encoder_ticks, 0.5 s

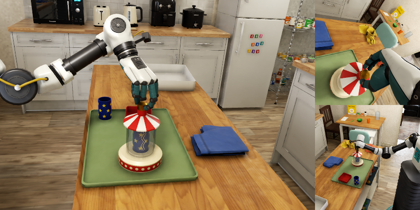R joints 42 21 75 -20 -104 63, 528 -489 208, 0 0 -100, 13 -99 0, 29, tips 15 20 124, 24 62 126, 6 66 125, -10 40 66, -21 39 59. Torso joints 416. Base. Camera 83 -1068 535, 59 69 -41, 77 -63 6
2526,2284,2902,1823,867,2766,29,15,20,124,24,62,126,6,66,125,-10,40,66,-21,39,59,416,0,0,2048

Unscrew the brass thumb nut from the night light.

2526,2284,2902,1823,866,2765,21,15,27,123,23,56,124,6,58,125,-10,40,66,-21,39,59,416,0,0,2048
